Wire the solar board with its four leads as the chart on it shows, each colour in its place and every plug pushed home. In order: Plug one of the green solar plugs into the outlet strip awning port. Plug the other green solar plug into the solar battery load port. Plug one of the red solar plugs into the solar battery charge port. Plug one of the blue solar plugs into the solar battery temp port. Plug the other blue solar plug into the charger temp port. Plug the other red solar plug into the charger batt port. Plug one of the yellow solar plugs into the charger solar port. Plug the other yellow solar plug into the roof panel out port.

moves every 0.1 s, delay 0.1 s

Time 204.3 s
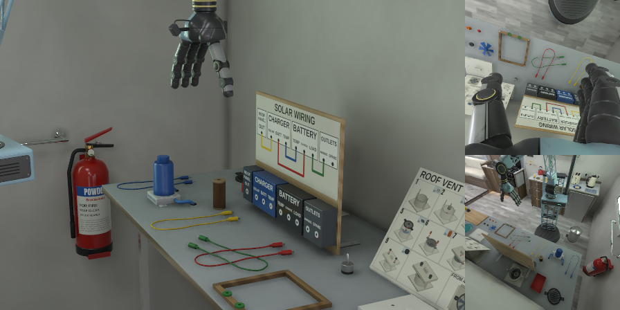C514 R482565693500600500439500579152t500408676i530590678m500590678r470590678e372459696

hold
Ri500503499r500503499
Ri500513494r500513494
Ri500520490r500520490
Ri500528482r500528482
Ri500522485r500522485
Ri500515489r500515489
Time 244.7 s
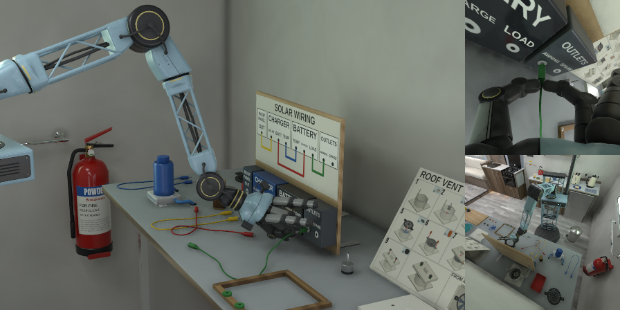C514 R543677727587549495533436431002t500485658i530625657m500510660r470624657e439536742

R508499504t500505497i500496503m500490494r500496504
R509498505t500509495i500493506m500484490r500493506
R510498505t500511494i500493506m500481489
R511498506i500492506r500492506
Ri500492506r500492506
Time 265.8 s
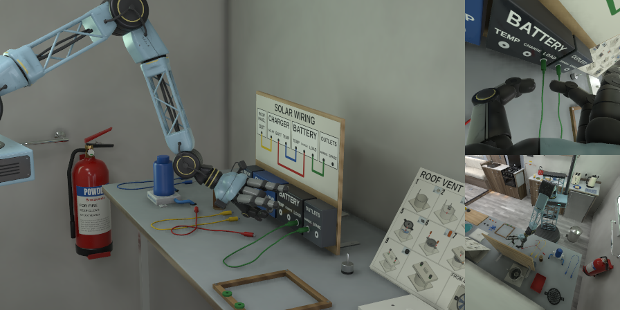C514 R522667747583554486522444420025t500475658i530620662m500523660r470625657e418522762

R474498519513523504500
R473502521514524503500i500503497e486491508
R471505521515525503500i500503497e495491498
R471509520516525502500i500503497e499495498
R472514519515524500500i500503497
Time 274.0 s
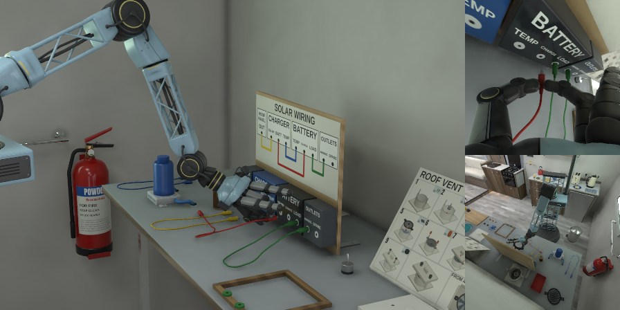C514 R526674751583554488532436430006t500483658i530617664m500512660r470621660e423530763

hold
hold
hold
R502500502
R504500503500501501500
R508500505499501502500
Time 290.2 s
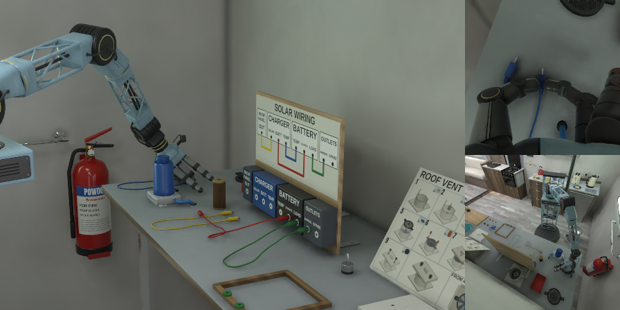C514 R456688893551582526559489420006t500483658i530622659m500513660r470624657e392551796

R500462501502499497500
R498451502502499495500
R497438505504498493500
R495429508505497491500e467451496
R493422510506496488500
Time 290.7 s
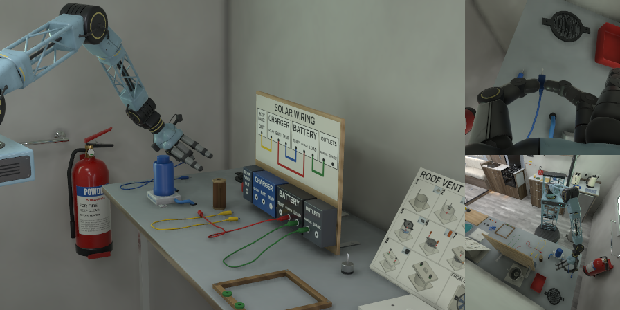C514 R455661895558574533561488422006t500483658i530622659m500513660r470624657e383530793

R491419513506496487500
R492418514506495486500
R493417513506494486500
R493417512507494487500
R493417512508494487500
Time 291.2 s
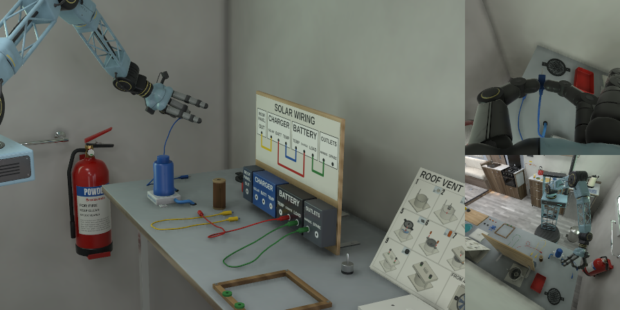C514 R451619902569555548565482426006t500483658i530622659m500513660r470624657e366508787

R495419510508493487500e481466480
R496419507509493487500e486467477
R497418504510493488500e492467473
R498418502510494489500
R500418500510494490500
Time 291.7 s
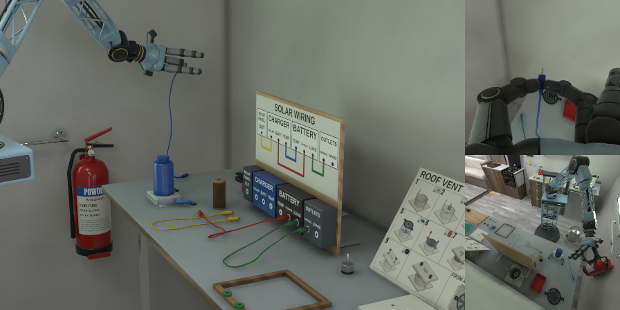C514 R449576905571531563570479431006t500483658i530622659m500513660r470624657e359490774

R500419500509495491500
R500418499508496492500
R500417499507497493500
R500418498505498495500
R500421496504499497500
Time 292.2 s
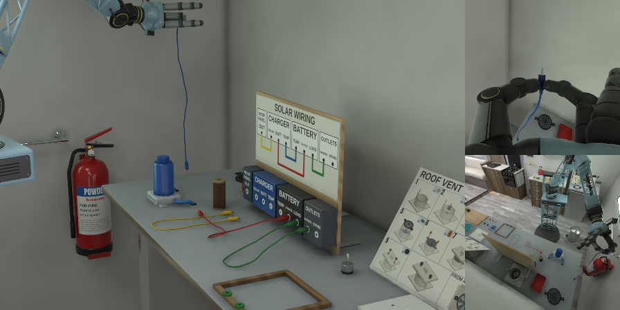C514 R449534905570513570571479433006t500483658i530622659m500512660r470624657e357478760

R500428492503501498500
R500437488502502498500e484486483
R501450484501504499500
R501460480500505500500
R503473474500506500500
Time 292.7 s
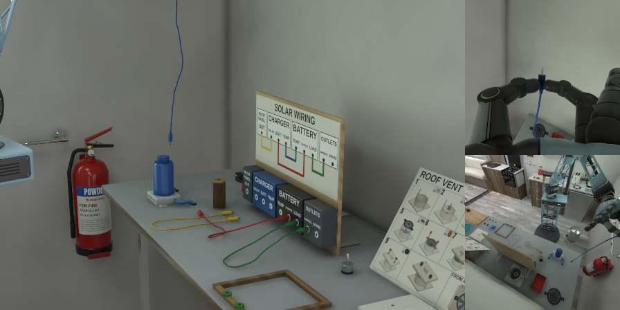C514 R449504899573510568568479430006t500483658i530622659m500512660r470624657e350470750

R504484469500507500500
R504493464500509500500
R503498460500510500500
R504500455500511500500
R505500450500512500500
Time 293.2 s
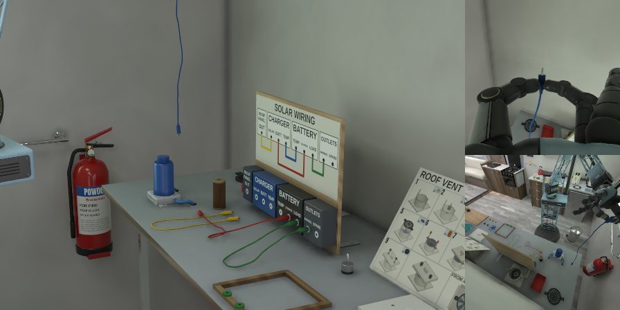C514 R451499880582509556557479420006t500483658i530622659m500512660r470624657e346464739

R506501445500514501500
R506501440500515501500
R506502436499516501500
R507504432499518501500
R507513430499518502500
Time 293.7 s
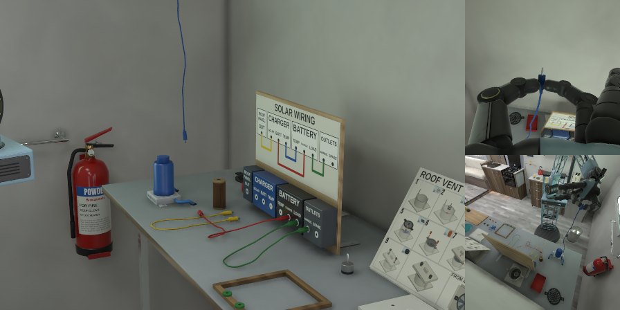C514 R455500848594510534535480409006t500483658i530622659m500512660r470624657e343459724

R507523429499519503500
R508535429499519503500
R509545429499519503500
R509551430500519504500
R508552430500519504500
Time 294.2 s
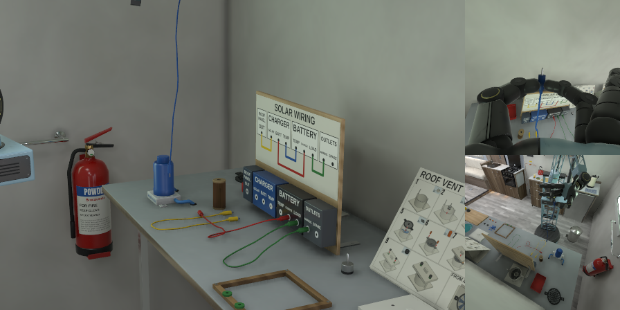C514 R460518811599515504507480402006t500483658i530622659m500512660r470624657e343456716

R509553429500519503500
R511553430500519503500e504503512
R513551432500519504500e506504516
R515548433500519504500e509505518
R518545432500519504500e513507520
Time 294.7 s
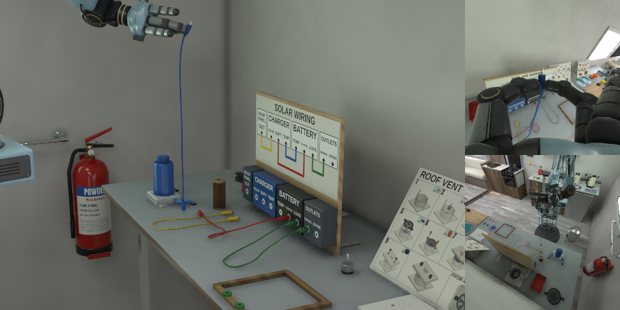C514 R466544775594521474478480405006t500483658i530622659m500512660r470624657e345458721

R521542435501518503500
R522537439501518503500
R521534443501517503500
R520530449501515503500
R519526454501513503500
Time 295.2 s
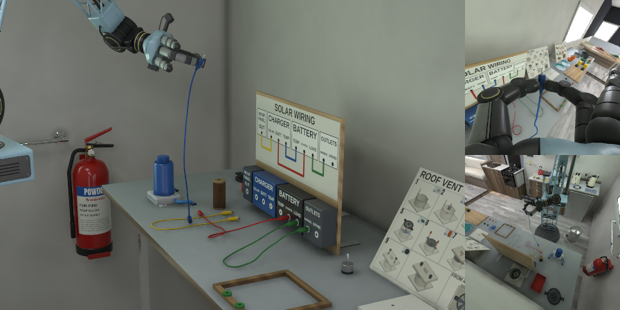C514 R476563744582525448452480414006t500483658i530622659m500512660r470624657e355462732

R517521460502511503500
R515519466502510503500
R512515472501508502500
R510512477501506501500
R507507483501505501500
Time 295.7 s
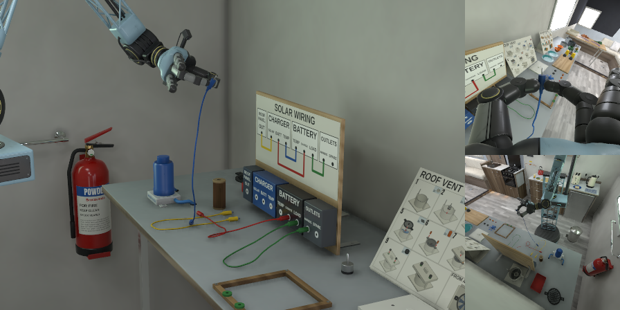C514 R484572728572529437440480423006t500483658i530622659m500512660r470624657e363467737

R505504487
R503502493500502501500
hold
hold
hold
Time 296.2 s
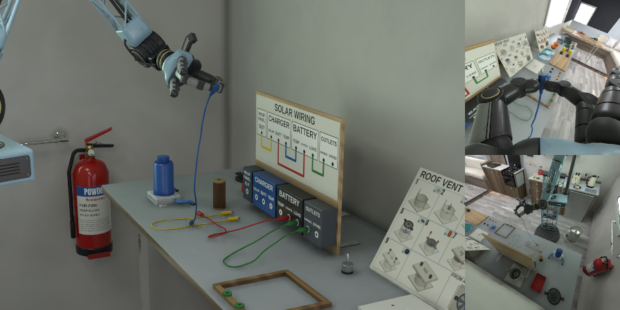C514 R485573724569530434437480425006t500483658i530622659m500512660r470624657e365467738

hold
hold
hold
hold
R503502491500499500500
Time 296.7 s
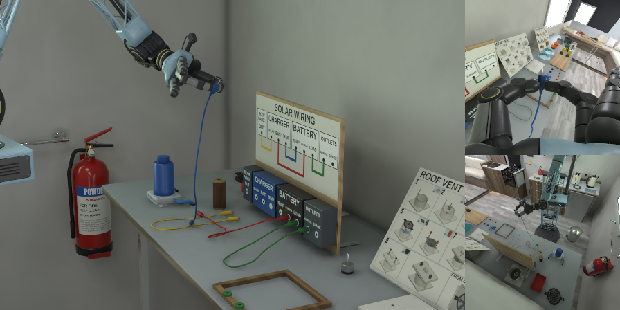C514 R485573724569530434437480425006t500483658i530622659m500512660r470624657e365467738

R507506480501498501500
R512513469502497503500
R516522466503496505500
R518537470504495509500e519507501
R520550481506493512500e526512507
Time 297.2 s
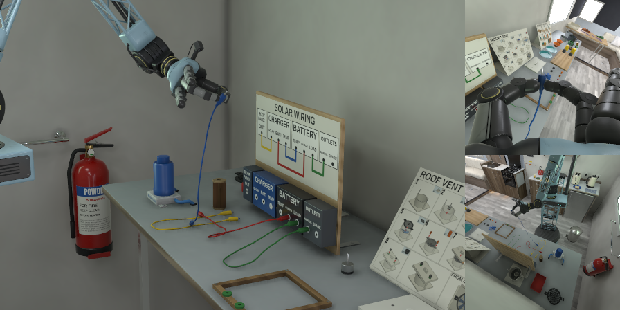C514 R492583710570537439443478421006t500483658i530622659m500512660r470624657e371468736

R520559494506493515500
R518562505506493516500
R517562515504492516500
R516560522503490515500
R516557530500488514500
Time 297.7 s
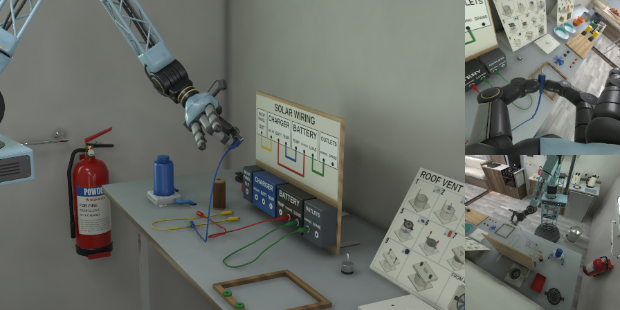C514 R501614714564559451460471413006t500483658i530622659m500512660r470624657e389480744

R515554536498487513500
R514551541497487512500
R513549544496486510500e523534524
R513549544494485509500
R513549544493484508500
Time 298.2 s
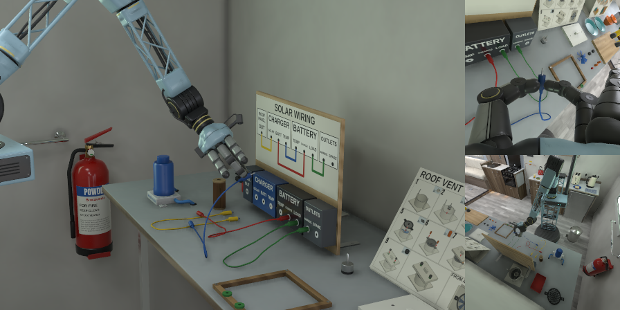C514 R508641734562568460488458410006t500483658i530622659m500512660r470624657e402497755

R514550543493482507500
R516550541493480506500
R516549539492477505500
R516545536492476504500
R515537528494481503500
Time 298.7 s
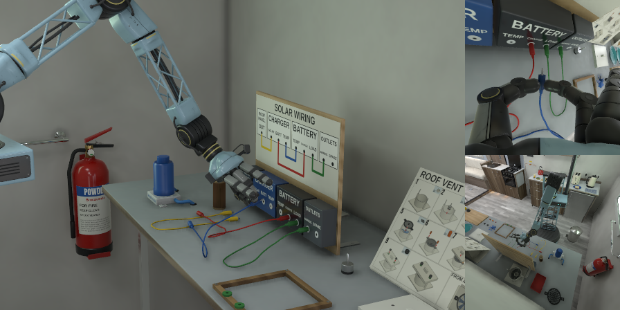C514 R516666755566570472524446420006t500483658i530622659m500512660r470624657e411518767

R514527521496487501500
R512518513498492500500
R510511508
R508505505
R505503503
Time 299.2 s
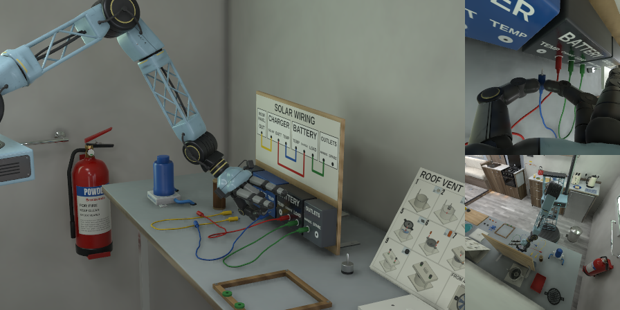C514 R522676762568569478534443426006t500483658i530622659m500512660r470624657e415528770

hold
R501500500500499500500
hold
hold
R502500501497501500500
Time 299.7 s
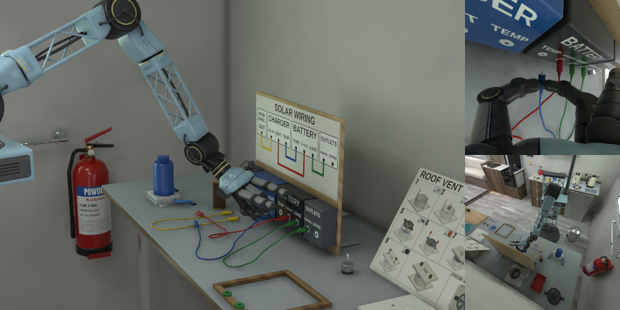C514 R522676762569569479535443426006t500483658i530622659m500512660r470624657e415529770

R505499502493501500500e491513516
R507500505491501499500e493515515
R509500505492501499500e499512507
R509501504494501500500e504510501
R509500503497501500500e505506498
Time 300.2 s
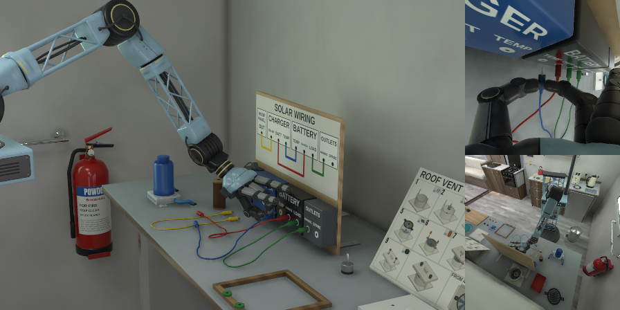C514 R526676764569566469533434433006t500483658i530622659m500512660r470624657e414535775

R506499504e504503498
R505499502e504502498
R505500502e503502498
R504500502e503502498
R502498503e501500499
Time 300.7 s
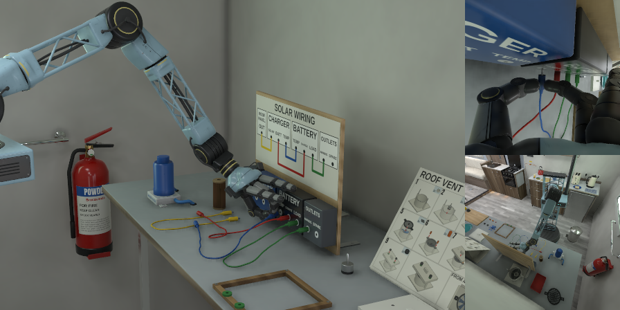C514 R529676765568566468533433433006t500483658i530622659m500512660r470624657e416536773

R501497503e500498499
R501496504e500498499
R502497503e500498499
R502497503500500500500e500498499
R503498502e501500499
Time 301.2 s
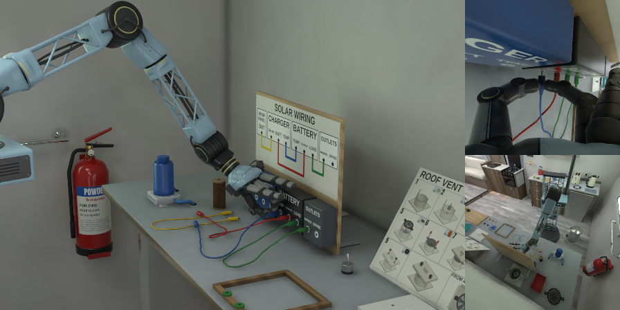C514 R529675766568566468533433433006t500483658i530622659m500512660r470624657e416535773

R504499502e502502499
R505500502e502502499
hold
hold
hold
